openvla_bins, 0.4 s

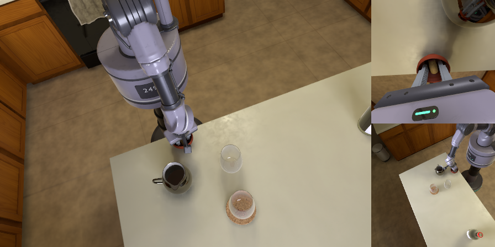R -13 61 1013, 3 29 96, -85 50 -12, 32. Camera 918, -17 -50 -85

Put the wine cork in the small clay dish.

125 115 94 127 128 128 168
